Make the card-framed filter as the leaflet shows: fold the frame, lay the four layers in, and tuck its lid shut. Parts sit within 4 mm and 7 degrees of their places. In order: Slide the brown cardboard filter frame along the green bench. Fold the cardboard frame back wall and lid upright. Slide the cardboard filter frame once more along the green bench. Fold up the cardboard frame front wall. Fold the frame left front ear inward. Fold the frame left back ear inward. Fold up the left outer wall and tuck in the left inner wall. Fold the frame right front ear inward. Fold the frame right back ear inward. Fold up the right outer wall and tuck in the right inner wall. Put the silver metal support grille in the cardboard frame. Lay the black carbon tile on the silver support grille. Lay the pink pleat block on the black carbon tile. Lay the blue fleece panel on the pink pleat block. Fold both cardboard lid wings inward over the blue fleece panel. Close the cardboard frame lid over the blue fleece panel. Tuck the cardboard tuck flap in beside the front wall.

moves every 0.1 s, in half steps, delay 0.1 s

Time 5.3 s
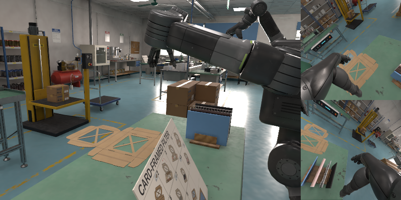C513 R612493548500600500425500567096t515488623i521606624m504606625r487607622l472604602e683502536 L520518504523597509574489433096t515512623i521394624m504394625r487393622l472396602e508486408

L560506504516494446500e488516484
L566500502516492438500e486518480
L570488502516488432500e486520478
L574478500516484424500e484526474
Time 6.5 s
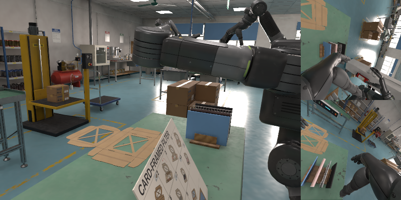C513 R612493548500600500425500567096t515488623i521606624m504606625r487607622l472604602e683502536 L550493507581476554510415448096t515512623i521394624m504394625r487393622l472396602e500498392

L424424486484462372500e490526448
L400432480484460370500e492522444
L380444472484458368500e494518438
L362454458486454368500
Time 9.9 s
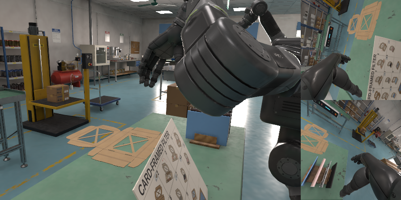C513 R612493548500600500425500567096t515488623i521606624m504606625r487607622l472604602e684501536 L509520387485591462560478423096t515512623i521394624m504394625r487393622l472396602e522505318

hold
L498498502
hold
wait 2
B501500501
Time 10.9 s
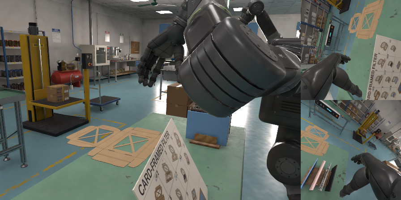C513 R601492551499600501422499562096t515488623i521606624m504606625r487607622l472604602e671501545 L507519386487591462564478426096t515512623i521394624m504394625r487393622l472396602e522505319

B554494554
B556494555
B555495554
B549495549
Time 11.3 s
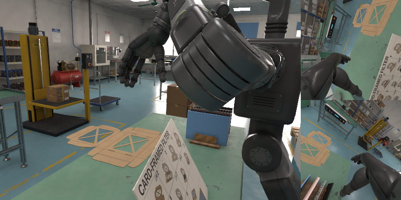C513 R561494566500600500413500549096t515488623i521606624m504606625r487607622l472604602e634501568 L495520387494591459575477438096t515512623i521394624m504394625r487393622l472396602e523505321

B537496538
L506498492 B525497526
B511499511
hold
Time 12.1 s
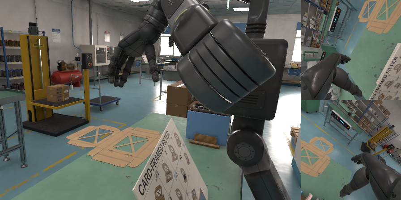C513 R543493568500600500409500542096t515488623i521606624m504606625r487607622l472604602e615501577 L492520384497591459580478444096t515512623i521394624m504394625r487393622l472396602e523505322

hold
hold
hold
hold
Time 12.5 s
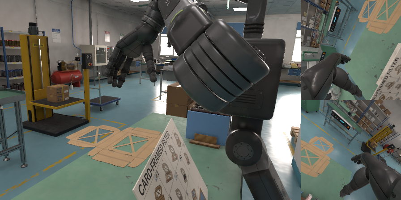C513 R542493569500600500409500542096t515488623i521606624m504606625r487607622l472604602e614501577 L490520385497591459580477444096t515512623i521394624m504394625r487393622l472396602e523505323

Lm500501500
Li498500500m500515500r500508501l500502501
Li496500500m500547485r500538496l502520507
Li495500500m501555465r502563471l505551498
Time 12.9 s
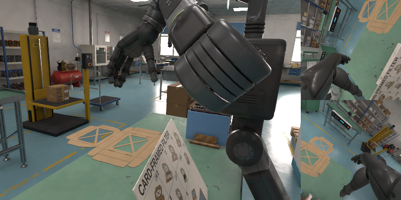C513 R542493568500600500409500542096t515488623i521606624m504606625r487607622l472604602e614501577 L491520385497591459580477444096t515512623i520394624m504404625r487399622l472398603e523505323

Lm502541454r502553450l507561471
Li498500500m502517465r502525452l505540452
Lr501504474l502513464
Ll500500483
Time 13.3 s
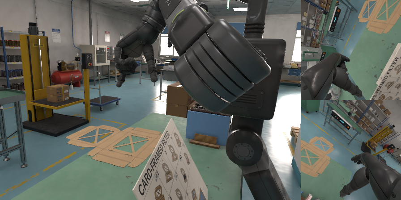C513 R542493568500600500409500542096t515488623i521606624m504606625r487607622l472604602e614501577 L491520385497591459580477444071t515512623i516395624m506456577r490460571l479462569e523505323

Lr500500498
Rm500499500 Lr500500498l500499497
Ri498500500m500485500r500492501l500499501
Ri496500500m500453485r500462496l502480507
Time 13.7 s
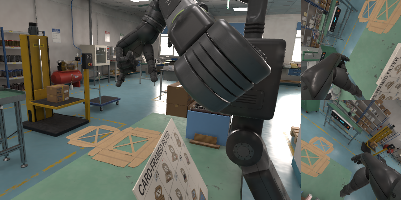C513 R542493568500600500409500542096t515488623i521606624m504605625r487606622l472604602e614501577 L491520385497591459580477444072t515512623i515394624m506457575r490460566l478461560e523505323

Ri495500500m501445465r502437471l505448498 Ll501500500
Rm502459453r502448450l507438471
Ri498500500m502483465r502475452l505460452
Rr501496474l502487464
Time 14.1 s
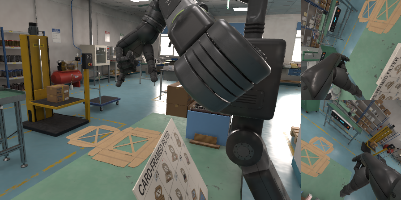C513 R542493568500600500409500542071t515488623i516604624m506544579r489540575l479538577e614501577 L491520385497591459580477444072t515512623i515394624m506457575r490460566l479461560e523505323

Rl500500483
Rl500501496
R490518492498498508500t500505501i500495501r500500499l500501497 L490514512512502496500t500495501i500505501
R476548476498492520500t500511502i500489502r500500499 L474542534534504490500t500489502i500511502
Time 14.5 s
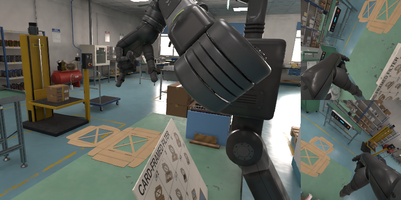C513 R542494568499600500409499542070t515489623i515604624m506543575r490540567l478539561e615502577 L490521386498592461579478443070t515511623i515396624m506457575r490460566l479461560e523505322

R464576462496488532500t500512501i500488501 L462566550552506482500t500489501i500512501
R460586454496486536500t500511499i500487495 L458576558558506480500t500489499i500513495
R458588452496486536500t500510494i500489490 L456576560558506478500t500490494i500511490
R456590452498484536500t500511487i501488483 L452578562556504476500t500489487i501512483
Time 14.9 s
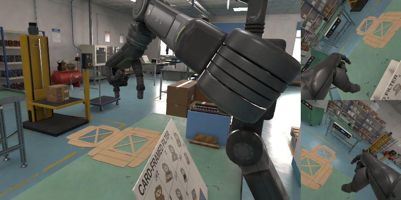C513 R534509560478597497408480534044t515505623i516585620m506543575r490540566l478539560e631507575 L483534397510599494575489434045t515496623i516415620m506457575r490460566l479461560e532508318

R456590454498484534500t501511484i501490487 L450580562550504474500t500489484i500508487
R454590454498484530500t501509488i501490493 L450580564546502474500t500495491i500503493
R454590454500484528500t501511494i501490499 L450580566540502472500t500497495i499499500
R454592454500484526500t500510498i500495500 L450582568534498470500t500496499i500503499m500500499l500500499
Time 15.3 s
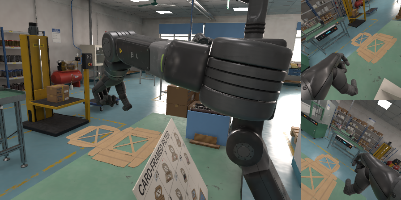C513 R526524552461592494410464526027t517517608i517574608m506543575r490540566l478539560e640507572 L476548409525595521572496431031t516486609i516422608m506457575r490460566l479461560e529508319

R454590456502486522500t500504499i500496500 L450580568528496470500t500499498i500502499l500501500
R454590454502486518500 L450580568522492470500t500498499i500502499l500500499
R454588454502486512500t500499500 L450578568518488470500t500500498i500499500l500500501
R456588454502484508500t500501500 L452580570512484470500e426526560
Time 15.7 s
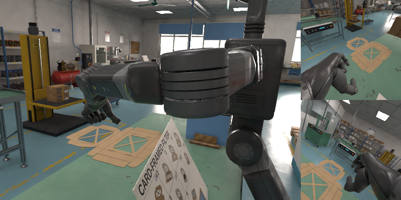C513 R517542543450586490414452517018t517523606i517568608m506543575r490540566l478539560e636510573 L467563422543582537573493432028t516483607i516424607m506457574r490460566l479461559e516511327

R454586454504486504500t500503500 L454578568506480470500m500500501
R454588454504486502500t500502499i500497499m500500499r500500499e432558508 L454576568500476470500
R452586454504486498500t500502500i500499500 L454576568496470470500
R452584456504486494500t500502499i500498499 L454574568494466470500l500500499
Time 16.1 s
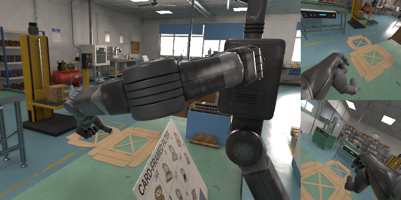C513 R507561532449585487414450506014t517525606i517566608m506543574r490540566l478539560e621524576 L457579437554569548580477444028t516483607i516423607m506457575r490460566l478461560e499518343

R454586454504486488500t501501500i500501500 L456574568490464472500
R454586454504486484500m500500501 L456574566488460474500
R452584452504486480500r500500501 L456574566486456476500e454512588
R452582454504486478500 L458572566486454478500l501500500
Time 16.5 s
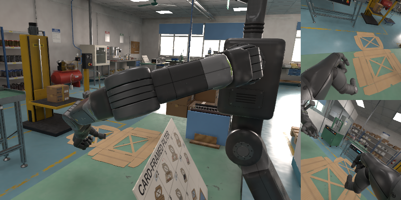C513 R499576524458589485410457498014t517526606i517567607m506543574r490540566l478539560e609532575 L449592449554563556584460464028t516483607i516423607m506457575r490460566l478461559e491522354

R452582452504486474500 L466554554488462484500
R452582454504486472500 L482528528492478492500
R452582452502486470500e390500472
R452582452502486468500
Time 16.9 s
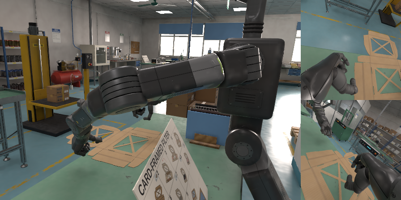C513 R488595514479596483404477487014t518526606i517567607m506543575r490540566l478539560e585537569 L443602457547562562585450485028t516483607i516423607m506457575r490460566l479461559e485523368

R456582456502486466500
R462584466502488466500
R474584478500492472500
R486582488
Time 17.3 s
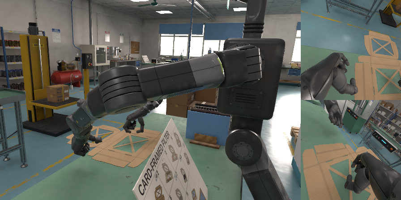C513 R481612507502599483402498478014t518526606i517567608m506543575r490540566l478539560e566536560 L443601457547562562585450485028t516483607i516423607m506457575r490460566l479461559e485523368

R498572496
R504558500
R504542500
R502530500e492512488
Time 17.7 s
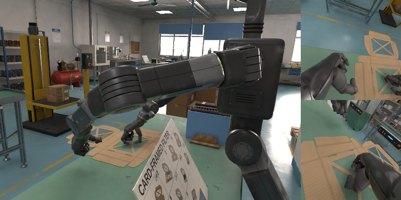C513 R481624506504598483402500478014t518526606i517567608m506543575r490540566l478539560e564541556 L443601457547562562585450485028t516483607i516423607m506457575r490460566l479461559e485523368

R500520500
hold
hold
hold
Rt499500501
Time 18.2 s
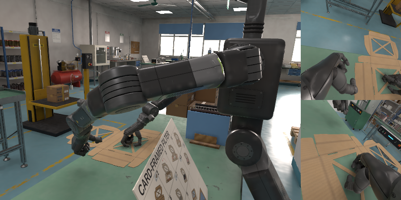C513 R481627506503598483402500478014t518527606i517567607m506543575r490540566l478539560e563543555 L443601457547562562585450485028t516483607i516423607m506457575r490460566l479461559e485523368

hold
L504498502
Ri499501501
Rt499499502
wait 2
Re494494500
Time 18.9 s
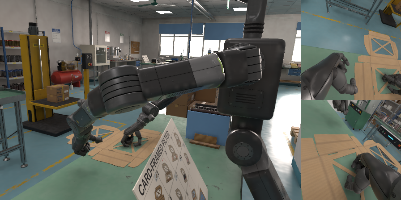C513 R481627506503598483402500478014t517526606i517567608m506543575r490540566l478539560e563543555 L444601457547562562585450485028t516483607i516423607m506457575r490460566l479461559e485523368

Re484478500
Ri500501500e474466498
Re472460496
Rt499499501e470462492 L502498500
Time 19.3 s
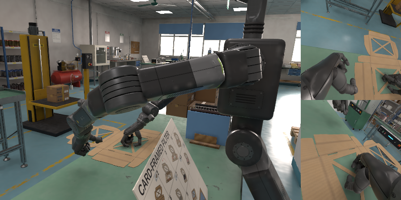C513 R481627506503598483402500478014t517526607i517568608m506543575r490540566l478539560e558537555 L444601457547562562585450485028t516483607i516423607m506457575r490460566l479461559e485523368

Re470464490
Ri500499500
hold
hold
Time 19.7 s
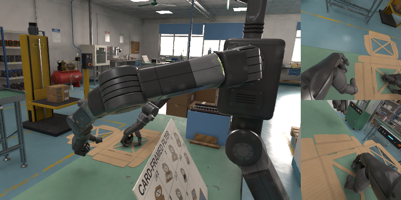C513 R480627506504598483402500478015t517526607i517568608m506543575r490540566l478539560e555532554 L443602457547562562585450485028t516483607i516423607m506457575r490460566l479461559e485523368

R506502502
R506500502t500502500i501497500
Rt500505500i501495500
Ri500495500
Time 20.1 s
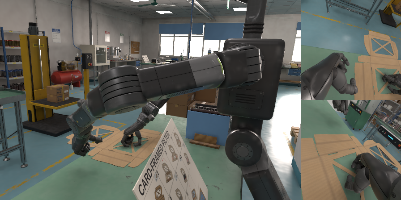C513 R481627506504598483402500478013t517527606i518566608m506543575r490540566l478539560e555532554 L443601457547562562585450485028t516483607i516423607m506457575r490460566l479461559e485523368

Ri500495500
Ri500495500
Rt500502500i501495500
Rt500503500i501495500
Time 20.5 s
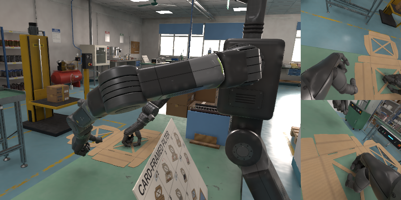C513 R481627507504598483402500478004t517531606i518559608m506543575r490540566l478539560e555532554 L443601457547562562585450485028t516483607i516423607m506457575r490460566l479461559e485523368

Rt500503500i501495500
Rt500504500i500495500
Rt500500499i500499499
Rt500502498i500497497m500500498r500501498l501500499
Rt501504497i501495496m500500497r500500497l501500497
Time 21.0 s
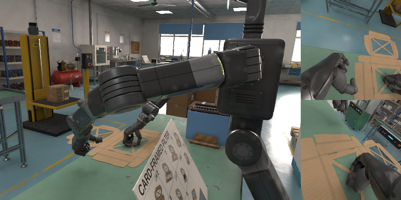C513 R481627507504598483402500478002t517533606i519556608m506543575r490540566l478539560e555532554 L443601457547562562585450485028t516483607i516423607m506457575r490460566l479461559e485523368

R504498500t501504498m500500497r500500497
R506494496i501495498m500500497r500500497l501500497
R510488488500502500500m500500497r500500497l501501497
R520488472500504500500m500500497r500500497
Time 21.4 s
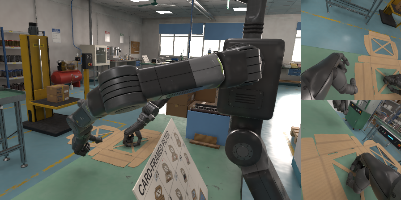C513 R481626506504598483402500478001t518534606i519557608m507543571r490540562l479539556e556532555 L443601457547562562585450485028t516483607i516423607m506457575r490460566l479461559e485523368

R532494456500506500500
R538498446500506500500t500503498i501495497m500500497r500500497l500500498
R540498442500506500500e520538498
R540498442500506500500m500500497r500501497l500500498e516536494
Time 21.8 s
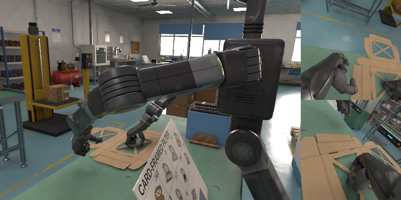C513 R487626498503598483402500482001t518534606i519557608m507543567r490540559l479540553e561540555 L444601457547562562585450485028t516483607i516423607m506457575r490460566l479461559e485523368

R542498440500508500500e516536492
R542498440500508500500m500501497l500501499
R542498440500506500500
R540500442500506500500r499501499l500501499
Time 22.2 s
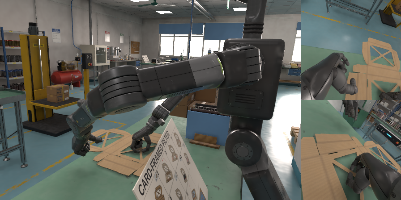C513 R495625486503599483401500487001t518534606i519557608m507544564r490541557l479541552e564547553 L443601457547562562585450485028t516483607i516423607m506457575r490460566l479461559e485523368

R538500444500506500500
R526498464
R514498484m500501499r500502499l500501500
hold
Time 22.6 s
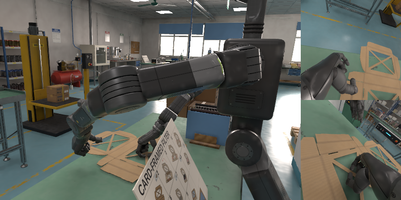C513 R500626477502599483401500490002t518534606i519556608m507544563r490542556l478541551e565552551 L444601457547562562585450485028t516483607i516423607m506457575r490460566l479461559e485523368

hold
hold
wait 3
R504496502
hold
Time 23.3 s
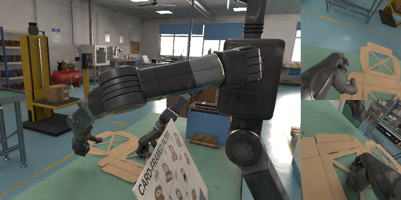C513 R501626477502599483401501490002t518534606i519556608m507545562r490543556l478542551e565552551 L443601457547562562585450485028t516483607i516423607m506457575r490460566l479461559e485523368

hold
hold
R502500500t500502499i501496498
Rt500501499i500499499
R502502500t500499500i500501500
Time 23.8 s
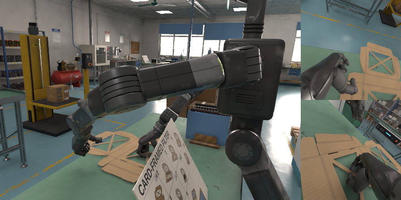C513 R501626477502599483401501490002t518534606i519556608m507545562r490543556l478542551e566552551 L443601457547562562585450485028t516483607i516423607m506457575r490460566l479461559e485523368

R502496500t500498500i500502500
R500476502t500497500i500502500
R492456508t500494500i499508500m500499504r500498504l501498502e490472514
R474456520t499493502i498510500m500498507l500499503e484464514
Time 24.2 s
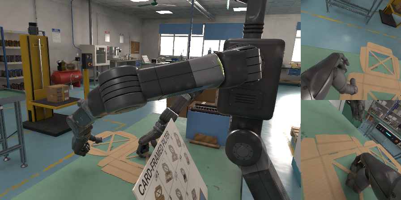C513 R501625477502599483401501490005t518532606i519558608m507545562r490543556l478542551e565552551 L443601457547562562585450485028t516483607i516423607m506457575r490460566l479461559e485523368

R454472532500502500500t499496500m500499508r500498507l501498505e480464508
R438486542m500500507l500499504e478468502
R430492546m500500505r500500504e474470496
R426496548r500500502l500500502e470472492
